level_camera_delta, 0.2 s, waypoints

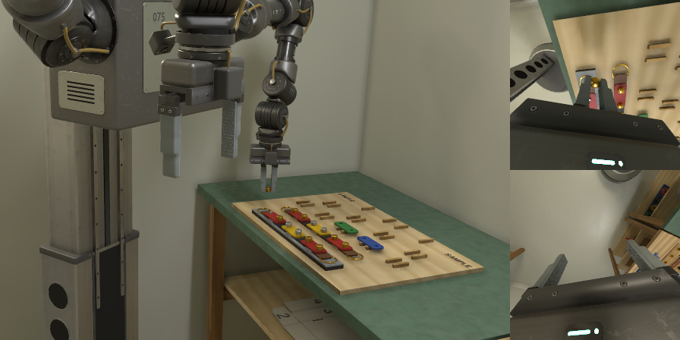R -56 203 786, 0 100 0, 52 0 85, 110. L 62 541 1787, 0 100 0, 100 0 8, 15. Base. Camera 627, 1 27 96, 100 -5 0

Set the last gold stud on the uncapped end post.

R500500500 L506502450500500500485 B500500500
